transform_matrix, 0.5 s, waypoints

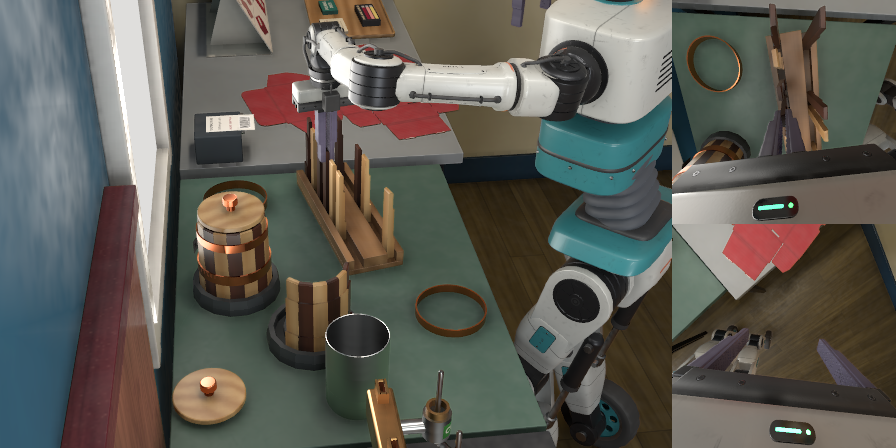R 381 -318 321, 0 0 -100, 0 -100 0, 128. L 510 292 167, 0 0 -100, -55 -83 0, 7. Base. Camera -516 1555 1130, 51 -64 -57, -78 -62 0
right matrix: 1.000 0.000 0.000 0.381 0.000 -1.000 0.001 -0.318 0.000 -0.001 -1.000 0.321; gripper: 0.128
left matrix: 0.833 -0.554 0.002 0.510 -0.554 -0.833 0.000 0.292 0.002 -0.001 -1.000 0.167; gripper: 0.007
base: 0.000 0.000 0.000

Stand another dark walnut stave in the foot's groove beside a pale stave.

left matrix: 0.976 -0.216 0.004 0.509 -0.216 -0.976 0.002 0.335 0.003 -0.003 -1.000 0.206; gripper: 0.000
